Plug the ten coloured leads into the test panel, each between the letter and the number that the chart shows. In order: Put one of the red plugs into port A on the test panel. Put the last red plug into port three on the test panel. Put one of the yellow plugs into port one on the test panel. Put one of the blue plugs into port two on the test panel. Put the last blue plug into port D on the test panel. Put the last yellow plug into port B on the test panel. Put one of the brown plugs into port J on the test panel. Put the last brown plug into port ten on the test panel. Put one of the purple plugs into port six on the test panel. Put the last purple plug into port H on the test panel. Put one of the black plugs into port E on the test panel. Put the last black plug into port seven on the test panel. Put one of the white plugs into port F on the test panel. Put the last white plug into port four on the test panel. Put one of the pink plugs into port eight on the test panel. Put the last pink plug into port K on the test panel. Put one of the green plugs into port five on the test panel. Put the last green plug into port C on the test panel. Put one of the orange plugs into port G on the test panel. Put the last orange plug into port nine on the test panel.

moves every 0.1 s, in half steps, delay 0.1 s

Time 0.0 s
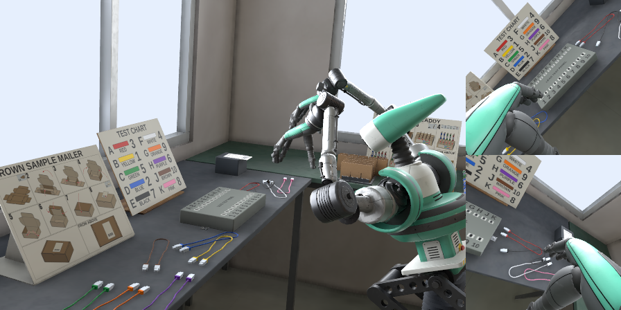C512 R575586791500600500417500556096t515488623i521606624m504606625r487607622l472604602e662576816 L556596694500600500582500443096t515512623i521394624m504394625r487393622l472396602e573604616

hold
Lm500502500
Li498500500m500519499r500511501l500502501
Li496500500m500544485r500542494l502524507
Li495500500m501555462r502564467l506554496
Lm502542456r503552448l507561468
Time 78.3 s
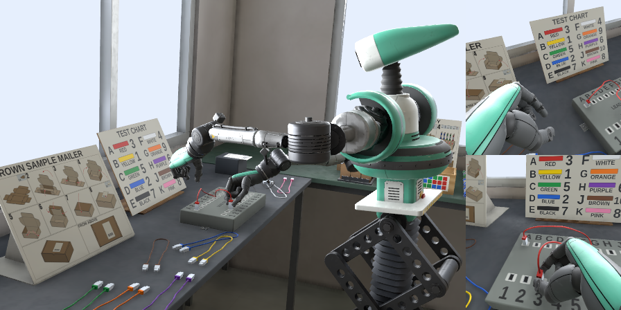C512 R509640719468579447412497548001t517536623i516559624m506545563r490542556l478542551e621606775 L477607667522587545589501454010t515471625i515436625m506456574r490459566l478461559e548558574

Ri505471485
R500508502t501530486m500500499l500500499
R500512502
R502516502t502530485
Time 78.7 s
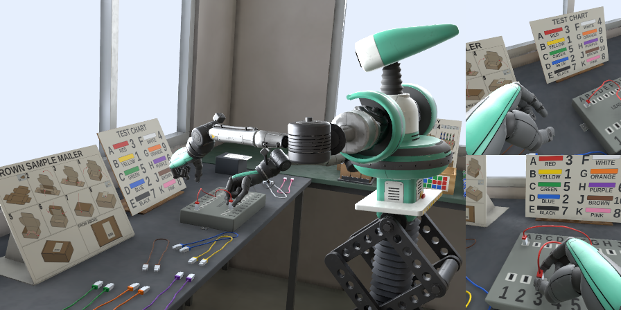C512 R509640719468579447412497548000t516536623i517558624m506545564r490543557l478541552e621606775 L477607667522587545589501454010t515471625i515436625m506456574r490459566l478461559e548558574

R501520504
R501524504
R501526504
R502530502
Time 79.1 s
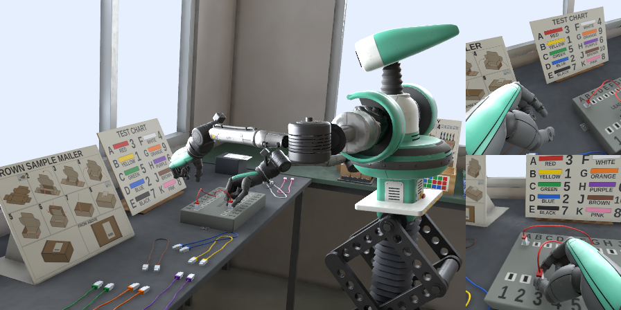C512 R509641719468578446412496547000t517537623i517558624m507545563r490543556l478541551e622606775 L477607667522587545589501454010t515471625i515436625m506456574r490459566l478461559e548558574

R502532502
R500528500t501529486e498500498
R502528502e498500500
hold
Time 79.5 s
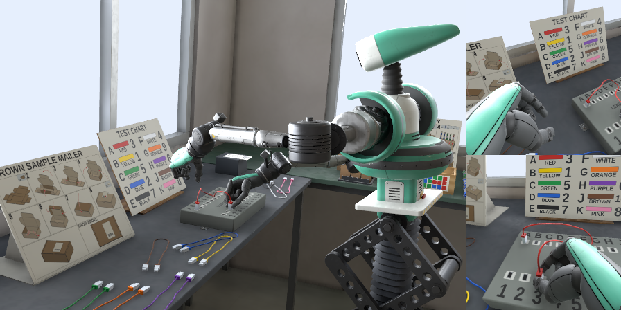C512 R509642719468578446412496547000t518537623i517558624m507545563r490543556l478541551e622607775 L478607667522587545589501454010t515471625i515436625m506456574r490459566l478461559e548558574

hold
hold
R500510500t500523490i503477490 L501506492491500505500
R500502498t500508497i501492497 L506516483480498512500
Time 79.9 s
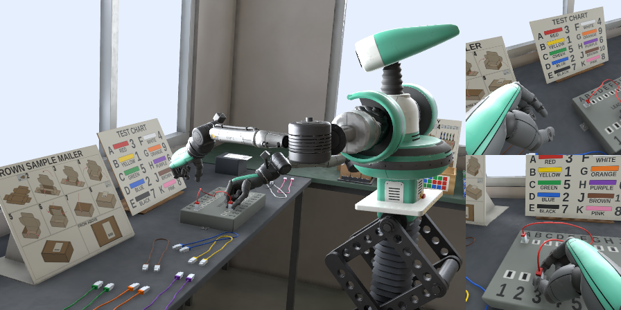C512 R509643720468578446412496547000t519537623i517558624m507545563r490543556l478541551e622606775 L477607667522587545589501454010t515471625i515436625m506456574r490459566l478461559e548558574

R500500498t500499500i499500500 L514528471466496518500
Rt500499500i498501500 L521540460455494525500
Rt500498500i499501500 L524548451446492532500
R502496500i500501500 L527552447439490535500
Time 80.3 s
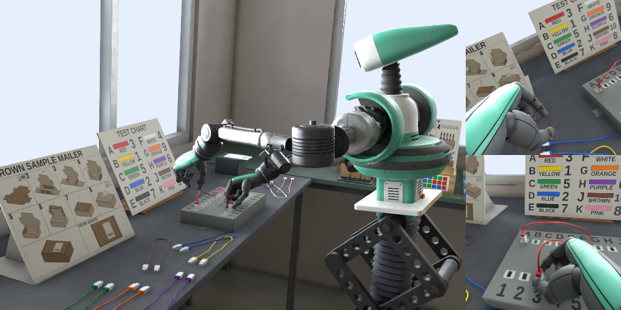C512 R509642720469579447412497548002t519535623i517560625m506545563r490543556l478541551e622606775 L479612662513595529589501455010t515471625i515436625m506456574r490459566l478461559e551560572

R503478506 L527554445435490534500
R506456515i500500499 L527556445436490532500
R515428528502498498500i500499499 L527558445436492530500
R527408540504496497500 L527560445434492530500
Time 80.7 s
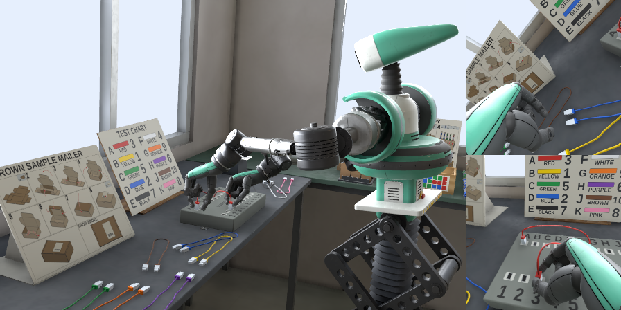C512 R510640720469579447412497548004t519534623i517562625m506545563r490543556l478541551e622605777 L484622650490599488591504460010t515471625i515436625m506456574r490459566l478461559e551560571

R542406564513492496500t498497501i499500501m500499505r500499502l500499504e529436560 L525560445432492530500
R556416584521486493500t497496501i499502501m500499504r500498506l500499503 L525560447434492528500e439512557
R564428599527482491500m500499508r500499505l501498506 L522560454443492523500e445526554
R570436603530480490500m500500504l501500503 L519560462456494517500e455534553
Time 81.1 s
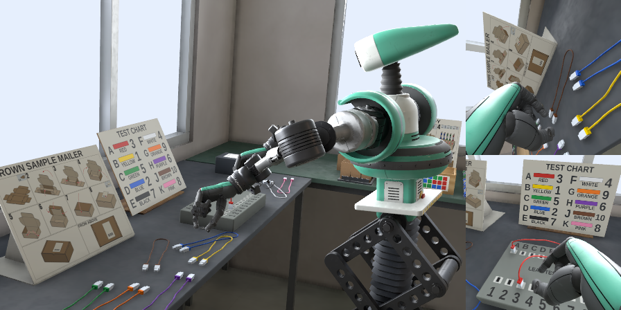C512 R516623730472583451411496545005t518533624i516562625m507544565r490542558l478541553e627593788 L488634637473580446592506462010t515471625i515436625m506456574r490459566l478461559e542561579

R573446606532478488500t499499500m500501504r500500502l500500503 L511554477472496511500e467528542
R573456606534476486500m500500502r500500502l500500502 L505544491487498504500
R568466599534476488500i499500500m500500502r500500502 L502528498
R560476588530478488500m500500502r500500502
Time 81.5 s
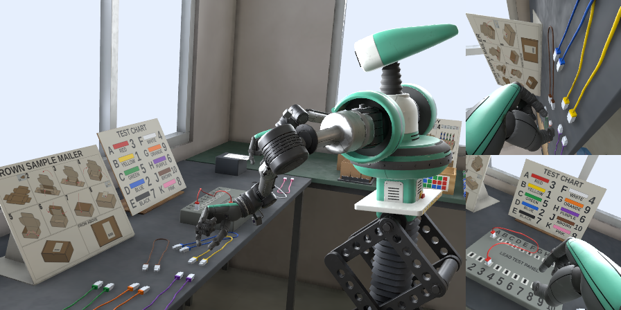C512 R532611755485594470404494529008t516530624i516563625m507544571r490541563l478540557e641579797 L491645630468559426593506464010t515471625i515436625m506456574r490459566l478461559e535566587

R546484568523484491500m500500502l501500501
R531488546517490494500
R517494522508494497500r500499501
Rm500500501l500500501
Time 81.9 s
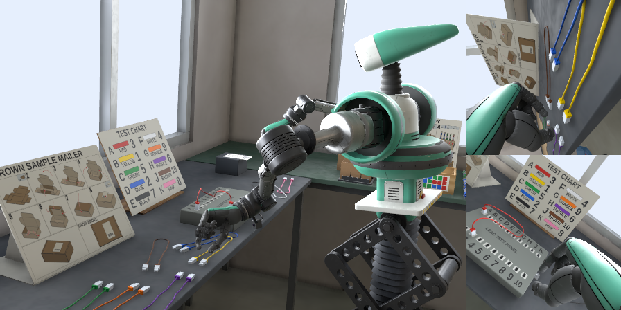C512 R542607770493599485401496516008t516530624i515564625m507544573r490541565l479540559e650573799 L492647630468559426593506464010t515471625i515436625m506456574r490459566l478461559e534567588

R500500502r500499501
hold
L500502500t500498500i500501500
L500516502t500495499i500503499m500500499
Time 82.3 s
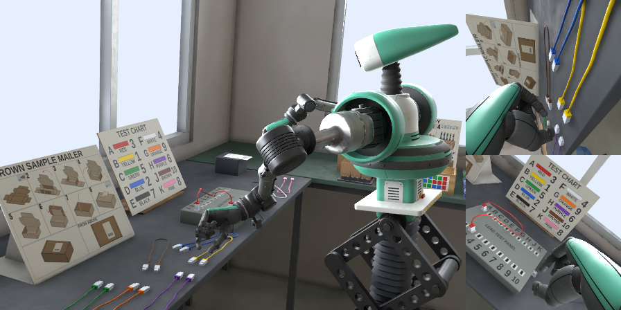C512 R543607771494599486401496515008t516530624i515564625m507544574r490540566l478539560e651572799 L491647630468559426593506464010t515471625i515436625m506456574r490459566l478461559e534567588

L501530506t500498500i500501500m499500500
L501534506502500500500t500496499i500503499m500500499
L500532504t501492498i501507498m500500497r500500498l501500498
L500530502t500501500i500499500m500500501r500501500l501500500
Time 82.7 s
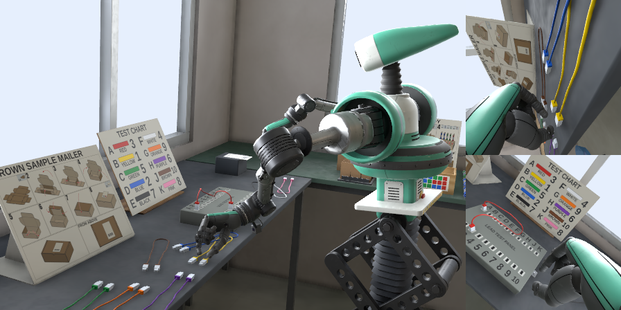C512 R543607771494599486401496515008t516530624i515564625m507544574r490540566l478540560e651572799 L492652631468559426593506464005t515468624i516438625m506456574r490459566l478461559e532569591

L500526502
L500516500t501506502i499495502m500500502r500500501
Lt501503501
Lt503503501
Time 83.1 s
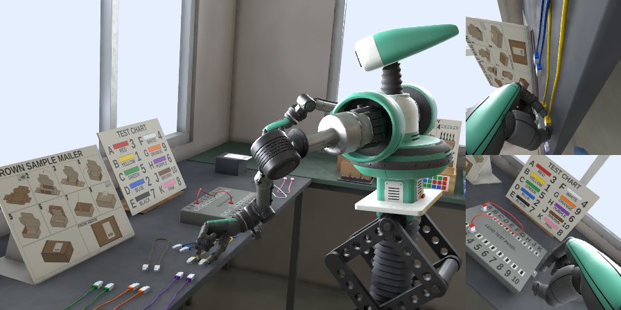C512 R543607771494599486401496515008t516530624i515564625m507544574r490540566l478540560e651572799 L492656632468560426593507464005t512467624i516438625m506456574r490460566l479461559e531571593

Lt504504501
Lt503499501i500502501
Lt503496500i501504500
L498504498i501506500
Lt503494500i501508500
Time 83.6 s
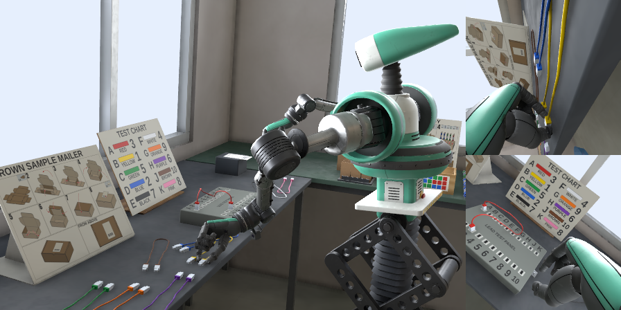C512 R543607771494599486401496515008t516530624i515564625m507544574r490540566l478540560e651572799 L492656632468560427593507464004t512467625i515439626m506456574r490460566l479461559e531571593

L498504498t503499500i501505499
Lt503493498i501507497m500500499
L499502496t503488496i502512495m500500497r500500497l500500498
L500486496t504483494i503515493
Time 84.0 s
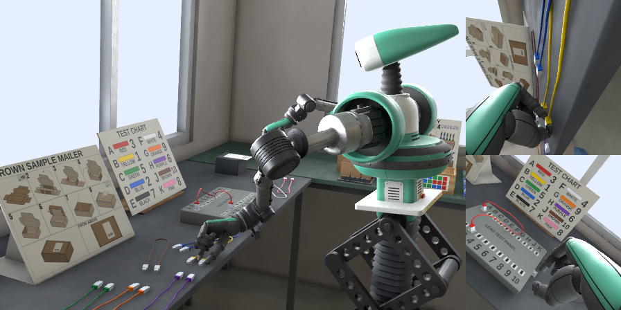C512 R543607771494599486401496515008t516530624i515564625m507544574r490540566l478540560e651572799 L491656632467560427593507464002t512466625i516442627m506456574r490460566l479461559e531571594

L502466500502500498500t503485495m500500497r500500497l501500497
L502442512508500497500t502486496i502514495m500500497r500500497
R502500500 L504434529517500492500t502491498i501510497m500500497l501499498
R502500500 L509444558536500484500t502493498i501508497m500500497r500500497l500500498
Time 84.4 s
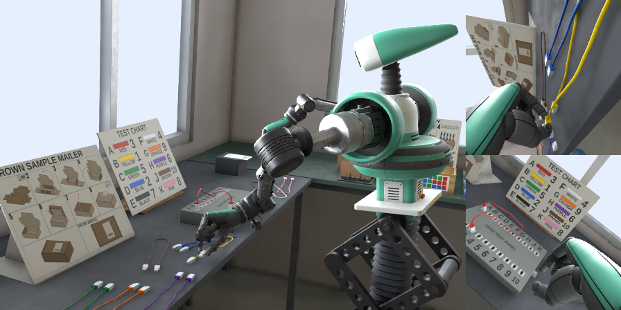C512 R543607771494599486401496515008t516530624i515564625m507544574r490540566l478540560e651572799 L492648633469563429593506464001t513465624i516442626m506456570r490460562l479461556e533568590

L512458584551500480500t502491498i501509497m500500497l500500498
L514468596559500477500t502492498m500500497r500499498l500500498e505478489
L514470598563500476500t502490497m500500497r500499498l500499498e505478493
L514470598563500476500t502488497i502511497m500500497r500499498
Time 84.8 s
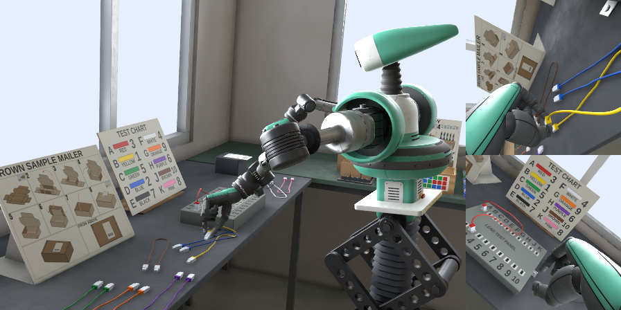C512 R543607771494599486401496515008t516530624i515564625m507544574r490540566l478540560e651572799 L494641651479587456594505467002t514465625i516442626m506456566r490459559l479460554e536564586

L514468596563500476500t502487496i502512496m500499498r500499498l500499498
L514462596563500476500t502486495i503514495m500499498
L514456596563500476500t502485495i503516494r500499499l500499499
L514456598565502476500t502484495r500499499
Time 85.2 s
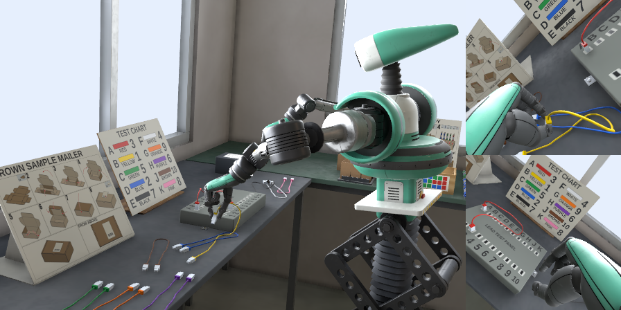C512 R543607771494599486401496515008t516530624i515564625m507544574r490540566l478540560e651572799 L497634673495600498595504469001t513465624i517442626m507455563r490458557l478459552e537561584

L512462598565500476500
L512474594563500476500r500499499
L511490590559500477500t504485495
L507516573549500482500
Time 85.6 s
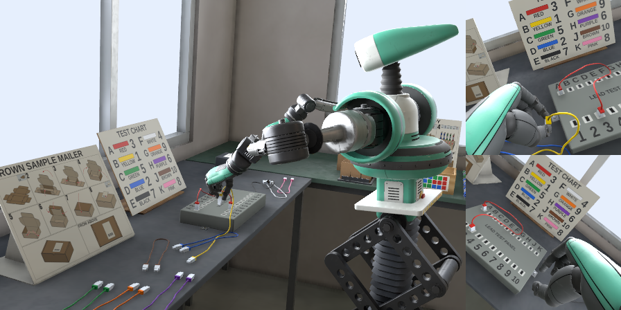C512 R543607771494599486401496515008t516530624i515564625m507544574r490540566l478540560e651572799 L501627694511590541595502470001t512464624i517442626m507455563r490457556l478458551e536561585

L505538553534500488500
L503546527519500494500
L503542508
L500528498
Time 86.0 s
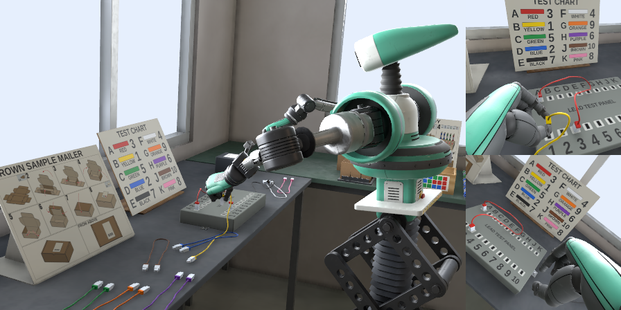C512 R543607771494599486401496515008t516530624i515564625m507544574r490540566l478540560e651572799 L502633704518579559595501470001t513464624i517442626m507455563r490457556l478458551e533566589

Lt504489497i500512496
Lt504493498i500508497
L500500500t504492498m500500501r500500501
Ll501500501
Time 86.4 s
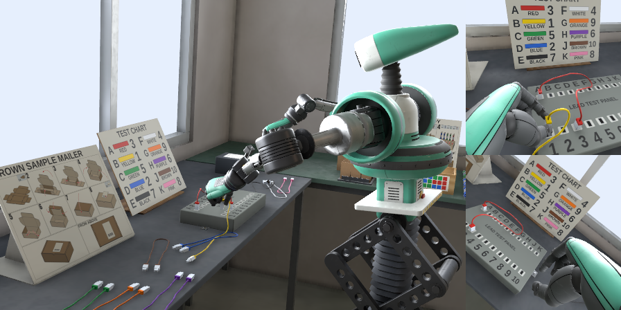C512 R543607771494599486401496515008t516530624i515564625m507544574r490540566l478540560e651572799 L502635704518579559595501470002t514465625i516442626m507455563r490457556l478458551e533568590

Li501508498m500501502
hold
hold
Lt500492497i501509497r500501501l500501501
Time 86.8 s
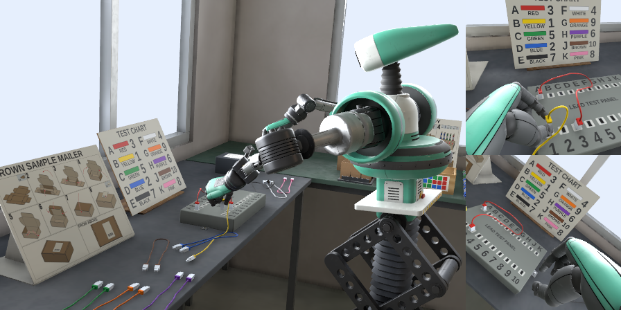C512 R543607771494599486401496515008t516530624i515564625m507544574r490540566l478540560e651572799 L502635704518579559595501470001t515465625i516441626m507456565r490457557l479458552e533568590

hold
hold
hold
hold
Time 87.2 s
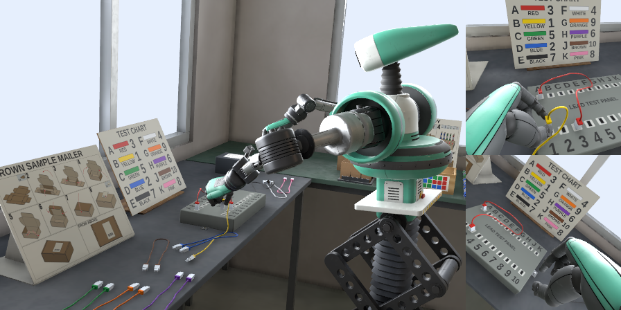C512 R543607771494599486401496515008t516530624i515564625m507544574r490540566l478540560e651572799 L502635704518579559595501470002t514465624i516442626m507456565r490458558l478459553e533568590

hold
hold
hold
hold
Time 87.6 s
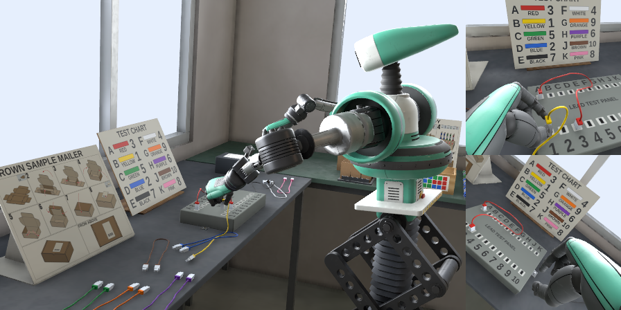C512 R543607771494599486401496515008t516530624i515564625m507544574r490540566l478540560e651572799 L502635704518579559595501470002t514465624i516442626m507456565r490458558l478459553e533568590

hold
hold
hold
hold
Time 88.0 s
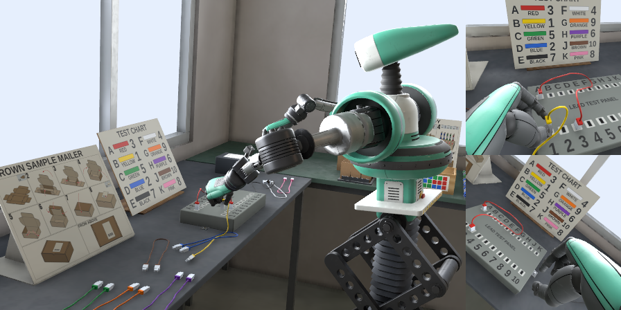C512 R543607771494599486401496515008t516530624i515564625m507544574r490540566l478540560e651572799 L502635704518579559595501470002t514465624i516442626m507456565r490458558l478459553e533568590

hold
L504504500499496496500
L508508503495492493500e493498509
L509512505495492495500e490498515
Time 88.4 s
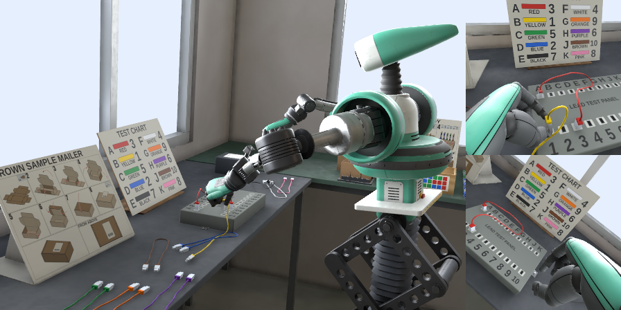C512 R543607771494599486401496515008t516530624i515564625m507544574r490540566l478540560e651572799 L502636704518579558596499472002t514465624i516442626m507456565r490458558l478459553e533568590

L507514505494494497500
L504510500496496498500
Lt500491498
hold
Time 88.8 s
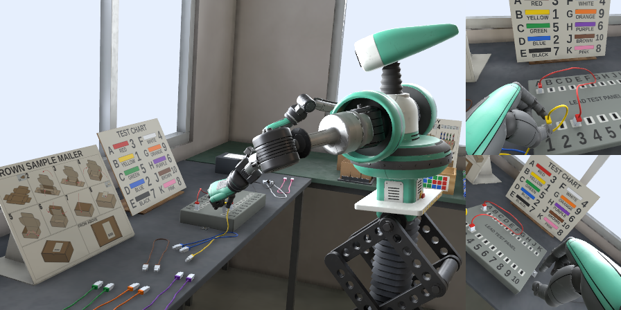C512 R543607771494599486401496515008t516530624i515564625m507544574r490540566l478540560e651572799 L504638705518581557597496476002t514465624i516442626m507456565r490458558l478459553e531568592

hold
hold
hold
hold
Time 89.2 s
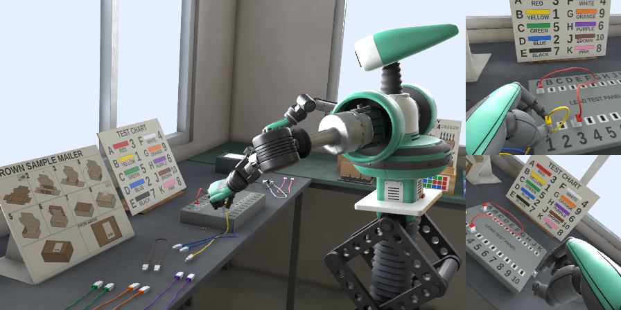C512 R543607771494599486401496515008t516530624i515564625m507544574r490540566l478540560e651572799 L504638705518581557597496476001t513465625i516442626m507456565r490458558l478459553e531568592

hold
hold
hold
hold
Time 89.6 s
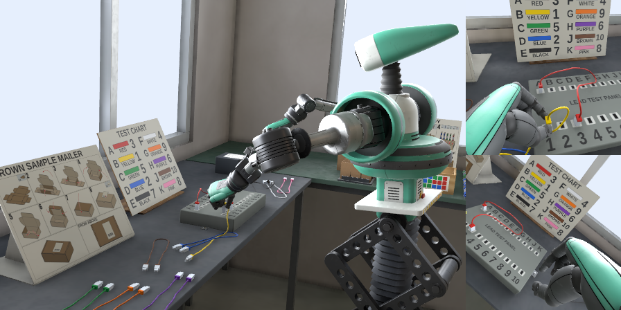C512 R543607771494599486401496515008t516530624i515564625m507544574r490540566l478540560e651572799 L504638705518581557597496476001t513465625i516442626m507456565r490458558l478459553e531568592

hold
hold
L500498502500506502500
L500498502498510504500
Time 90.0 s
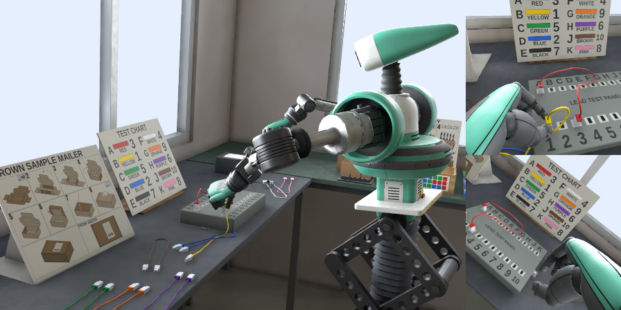C512 R543607771494599486401496515008t516530624i515564625m507544574r490540566l478540560e651572799 L504638705518581557597496476001t513465625i516442626m507456565r490458558l478459553e531568592

L500500502498512504500
L500500500498510502500
L500500500500506502500
L500500500
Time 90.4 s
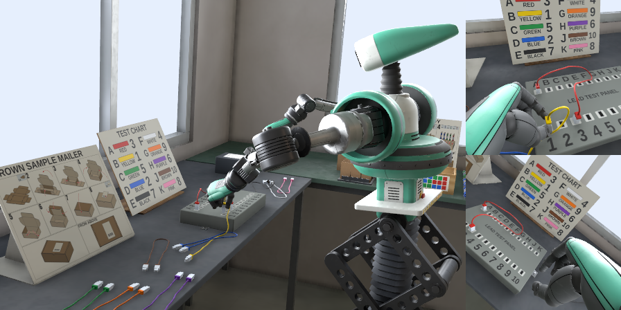C512 R543607771494599486401496515008t516530624i515564625m507544574r490540566l478540560e651572799 L503638705520582554595497468001t513465625i516442626m507456565r490458558l478459553e531567592

hold
hold
hold
hold
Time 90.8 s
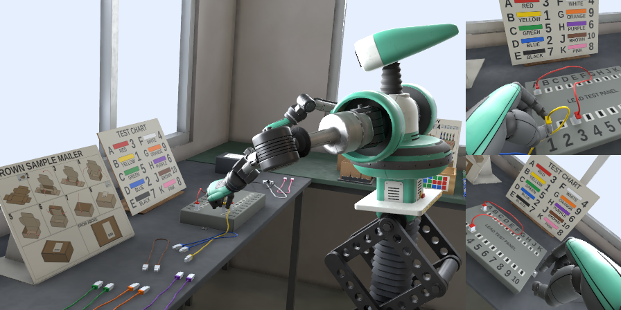C512 R543607771494599486401496515008t516530624i515564625m507544574r490540566l478540560e651572799 L503638705520582554595498468001t513465625i516442626m507456565r490458558l478459553e531567592

hold
hold
L500502500499496496500
L500506500499490494500
L500508500499492494500
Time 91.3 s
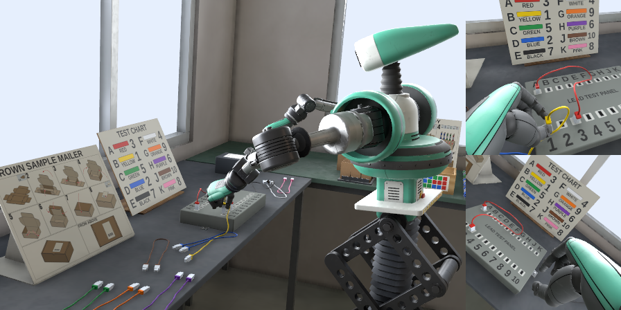C512 R543607771494599486401496515008t516530624i515564625m507544574r490540566l478540560e651572799 L504639705520582554595498468001t513465625i516442626m507456565r490458558l478459553e531567593

L500510500
L500512500
L500514498
Lt502489497i502510497m500500499r499499499l500499499
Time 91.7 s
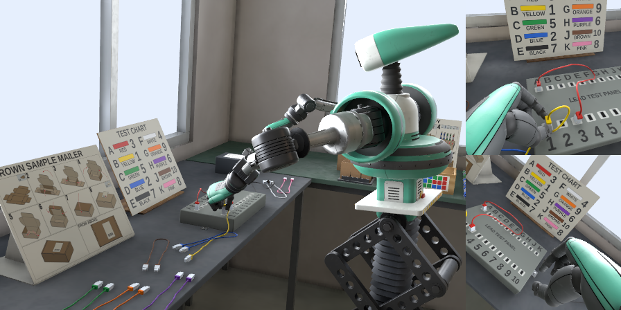C512 R543607771494599486401496515008t516530624i515564625m507544574r490540566l478540560e651572799 L503640705521581554596494472001t513465625i516442626m507456565r490458558l478459553e531568593

Lt503488496i502512496m500499499r499499498
Lt503487496i502513496m500499498l500499498
Lt502485495i502515494
Lt502484495i502516494
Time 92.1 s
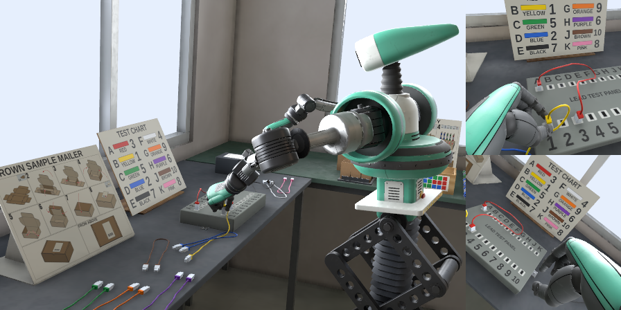C512 R543607771494599486401496515008t516530624i515564625m507544574r490540566l478540560e651572799 L503641705520581554596495472001t515465624i516442626m507455564r490457557l478458552e531568593

L502506500
hold
Lt502480493i503519492
Lt504470487i506529486m500500501l501500501
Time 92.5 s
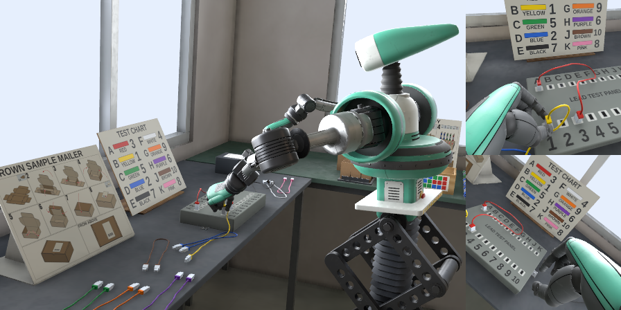C512 R543607771494599486401496515008t516530624i515564625m507544574r490540566l478540560e651572799 L503641705520581554596495472001t514465625i516443626m507455563r490457556l478458551e531568593

Lt505465483i507534482
Li507534481m500501500
Lm500500499l500500499
L502510498
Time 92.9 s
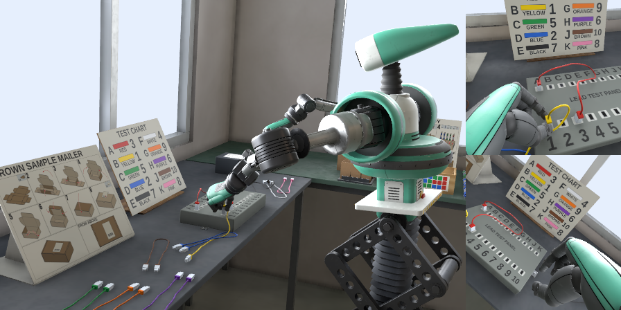C512 R543607771494599486401496515008t516530624i515564625m507544574r490540566l478540560e651572799 L503641705520581554596495472000t514464624i516443626m507455564r490457557l478458552e531568593

L502514498
L502518498
L502520500
L502524500
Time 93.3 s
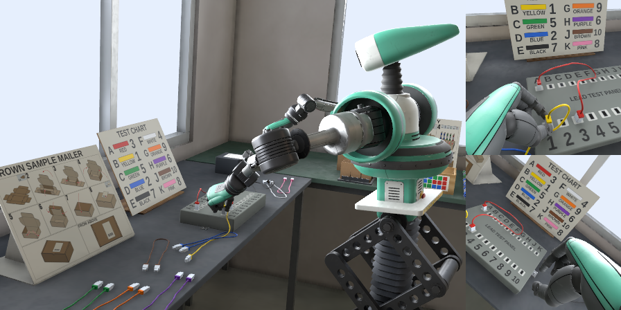C512 R543607771494599486401496515008t516530624i515564625m507544574r490540566l478540560e651572799 L503641705520581555596495472000t515464624i517443626m507455563r490457556l478458551e531569594

L502528498
L502524500
L502526498
L502526500
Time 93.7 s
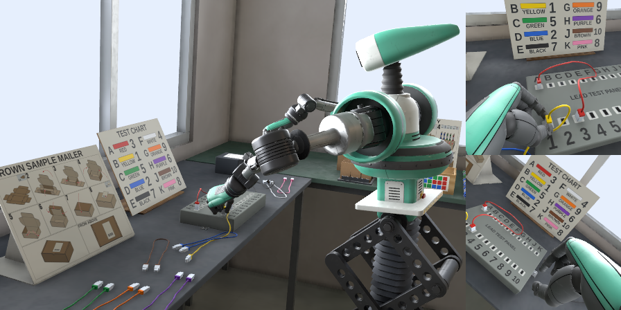C512 R543607771494599486401496515008t516530624i515564625m507544574r490540566l478540560e651572799 L503643705520581555596495472000t515464624i517443626m507455563r490457556l478458551e531569594

R496502501500500498500
hold
hold
L502510500t504465483
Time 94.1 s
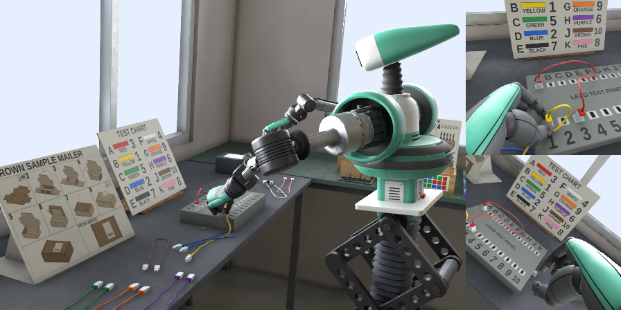C512 R543607771495599486401497515008t516530624i515564625m507544574r490540566l478540560e651572799 L503643705520581555596495472000t515464624i517443625m507455563r490457556l478458551e531570594

L502500502t503474489i504525488m500500502r500500502l500501501
L502500502t501492496i501507496m500501503r501503504l501502505
Lt500504500i498494500m500501509r500502508l500501506
Lt500506500i498492500m500501505l501502507
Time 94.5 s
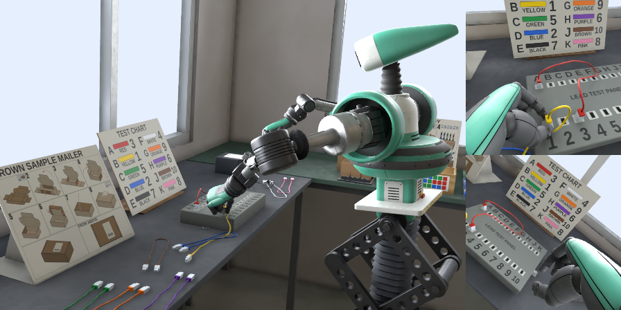C512 R543607771495599486401497515008t516530624i515564625m507544574r490540566l478540560e651572799 L503643705521581554596494472002t515465624i517443625m507455565r490459559l478460554e531569594

L502496500t500506500i498492500r500500505
L499478496i499496500m499500502
L495454489498500502500t501501500i500499500
L489426474491502505500i500501500r500500501
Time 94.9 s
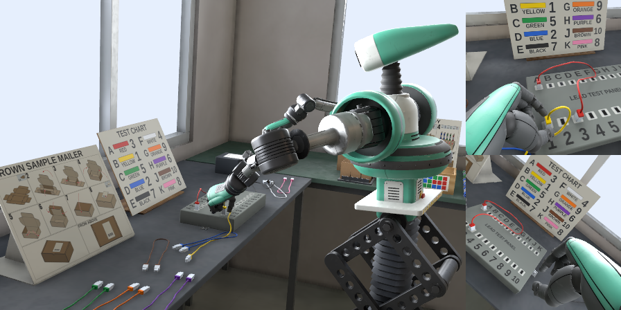C512 R543607771495599486401497515008t516530624i515564625m507544574r490540566l478540560e651572799 L503641705521582554596494472011t514471624i515435625m506456571r490460565l479461559e531569593

L485414460481504508500m500500502
L479440445462508515500t500499500m500500502e511458477
L472482436445512523500m500500502e498470500
L466516431436514530500
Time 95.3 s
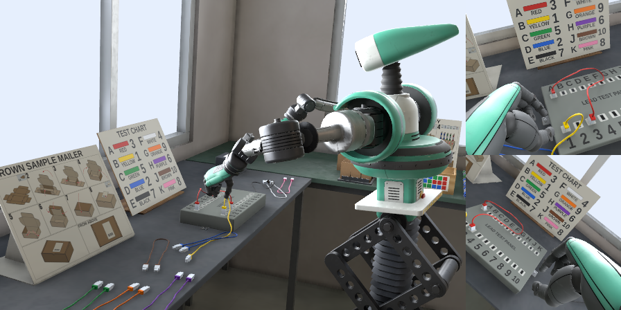C512 R543607771495599486401497515008t516530624i515564625m507544574r490540566l478540560e651572799 L499628695515592537595497470010t515471624i515435625m506456573r490460566l479461559e534562588

L464534431434516532500m500500501
L464540429433516534500
L466538429435514536500
L468532430435514536500e483500524
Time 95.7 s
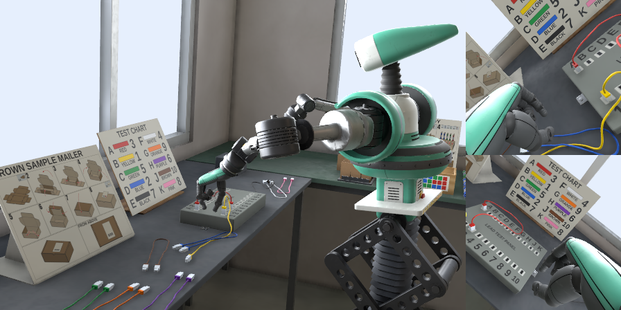C512 R543607771495599486401497515008t516530624i515564625m507544574r490540566l478540560e651572799 L491634679494600493591502460009t515470624i515435625m506457574r490460566l479461559e532560591

L468526430437516538500
L464522429437516540500
L468524430441514539500
L472526436447512536500
